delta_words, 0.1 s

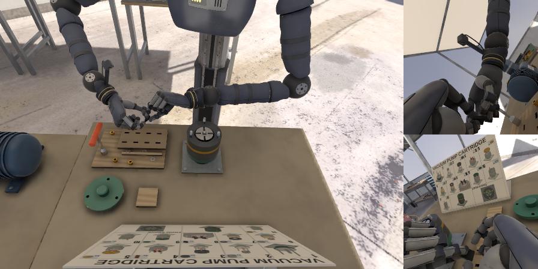R -152 538 530, 90 44 2, 2 0 -100, 16, tips 17 25 107, 18 68 108, 6 44 74, -10 40 65, -22 39 59. L -141 525 534, -66 53 -54, 65 76 -4, 0, tips 15 -39 124, 16 -55 125, 6 -44 66, -10 -41 59, -21 -41 53. Base. Camera 1490, 5 75 66, 100 -6 0

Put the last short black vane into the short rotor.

R left 6 up 3 close 1t500500500i500500500m500500500r500500500l500500500 L right 2 up 1t501495498i501505498m500500500r500500500l501500501 B500500500
